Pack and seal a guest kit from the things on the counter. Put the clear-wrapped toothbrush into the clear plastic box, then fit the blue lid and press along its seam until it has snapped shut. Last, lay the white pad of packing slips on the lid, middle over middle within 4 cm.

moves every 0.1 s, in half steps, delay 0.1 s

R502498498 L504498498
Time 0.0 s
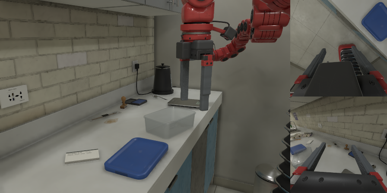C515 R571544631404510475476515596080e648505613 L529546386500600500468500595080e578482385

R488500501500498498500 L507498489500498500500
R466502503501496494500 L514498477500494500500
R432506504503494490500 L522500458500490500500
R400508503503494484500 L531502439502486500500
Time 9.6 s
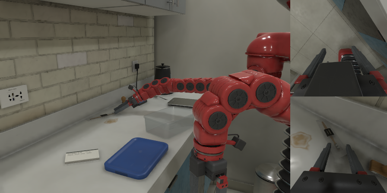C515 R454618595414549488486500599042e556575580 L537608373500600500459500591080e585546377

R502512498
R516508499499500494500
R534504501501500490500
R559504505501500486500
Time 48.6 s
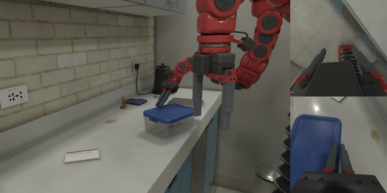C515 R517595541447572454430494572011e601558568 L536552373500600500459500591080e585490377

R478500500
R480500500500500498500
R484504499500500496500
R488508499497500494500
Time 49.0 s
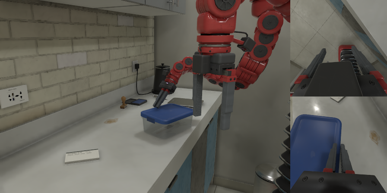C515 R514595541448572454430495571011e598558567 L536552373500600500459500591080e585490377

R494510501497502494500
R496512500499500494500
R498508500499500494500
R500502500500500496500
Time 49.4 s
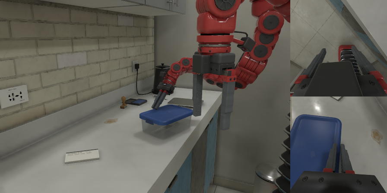C515 R512597541451574453430498571011e594559566 L536552373500600500459500591080e585490377

hold
hold
R502496500
R502496500500500500516
hold
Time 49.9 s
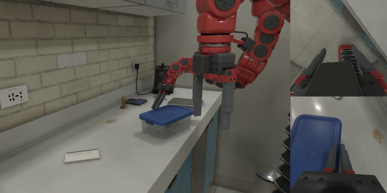C515 R512598541452574453430499571011e593558566 L536552373500600500459500591080e585490377

R502496500
hold
R502494500
R502486500
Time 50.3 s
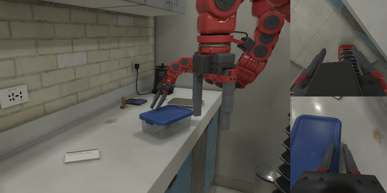C515 R512597541452574453430499571027e593558566 L536552373500600500459500591080e585490377

R502476498500500502473
R499472486498502502500
R497474466496502504500
R490480439494502505500
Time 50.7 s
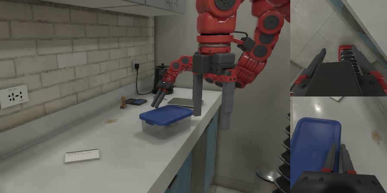C515 R512594540451574453430499572008e593557567 L536552373500600500459500591080e585490377

R486488413493502507500
R482492395491504509500
R482496387489504509500
R481494385489504511500e496520456
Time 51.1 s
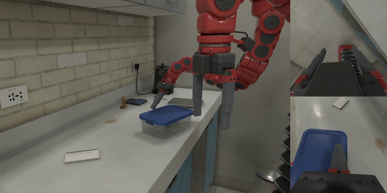C515 R509593527448570452432499573000e593559563 L536552373500600500459500591080e585490377

R484498391489504509500e496520456
R486504411491504509500e497516464
R492512434493502507500e499518470
R497518464e502520480
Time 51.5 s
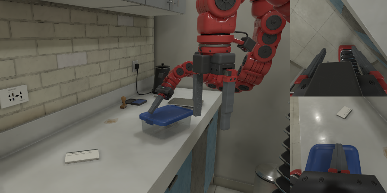C515 R506593510443565449433500574000e592562556 L536552373500600500459500591080e585490377

R501524484
R502524496
R502524498
R502516500
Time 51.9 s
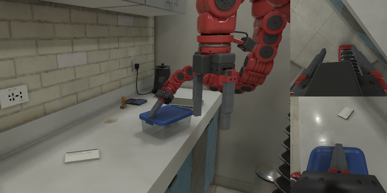C515 R505597507443564448433500575000e592565553 L536552373500600500459500591080e585490377

hold
hold
hold
R500516504
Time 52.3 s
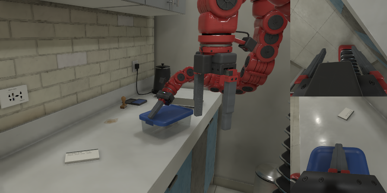C515 R505597507442562448433500575000e593566553 L536552373500600500459500591080e584490377

R502518504
hold
hold
hold
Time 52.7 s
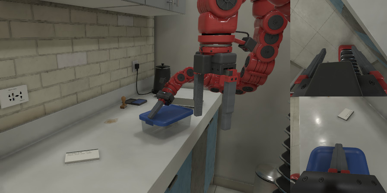C515 R505597507441562448433500575000e593566553 L537552373500600500459500591080e584490377

hold
R502498504
R504478504
R517470507504498496500
R535466507504496498500
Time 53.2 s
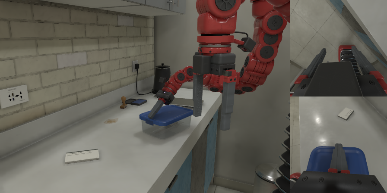C515 R506596507442563449433500575000e593564553 L536552373500600500459500591080e584490377

R566474514504490496500
R592486518505486493500e555484529
R608494520505482493500e567488530
R615498524505482493500
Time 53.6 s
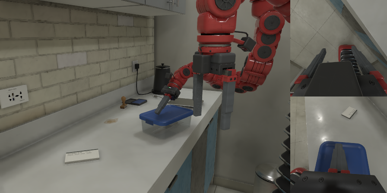C515 R516592509446566448430499572000e598562556 L536552373500600500459500591080e585490377

R617498524505480493500
R614500522505480491500
R594508518503484494500
R569516512503488494500
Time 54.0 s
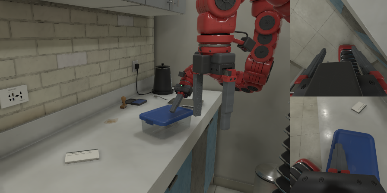C515 R533592513453569446424499565000e611561560 L536552373500600500459500591080e585490377

R541522508
R520524504
R508526503
R504526502
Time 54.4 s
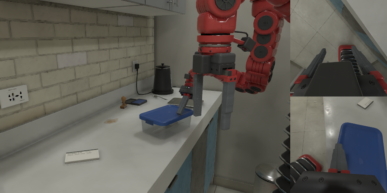C515 R540596514456571444421500562000e617563560 L536552373500600500459500591080e584490377

R504518502
hold
hold
R500516502502500498500
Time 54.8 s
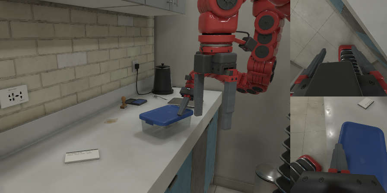C515 R540597514456570444421500562000e617564559 L537551372500600500459500591080e584490377

hold
hold
hold
R500498502
R500482504
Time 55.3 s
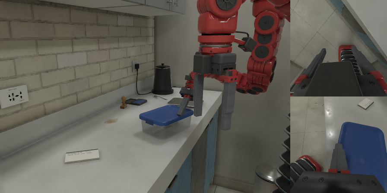C515 R540597514455569443421500561000e618564559 L537552372500600500459500591080e584490377

R503474516504504498500e495474516
R509468533504506498500
R518476565504514496500
R522486588504518496500
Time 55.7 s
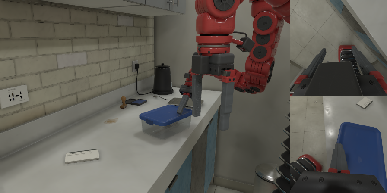C515 R540594516456571445422500563000e617562561 L536552373500600500459500591080e584490377

R524496606505522493500
R524500612505524493500
R523500616505524493500
R522498612506524495500
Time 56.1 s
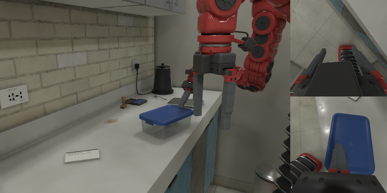C515 R544593531452573452429500571000e623559565 L536552373500600500459500591080e585490377

R520504593506520495500
R516514565504514498500
R509522535504508498500
R505526516
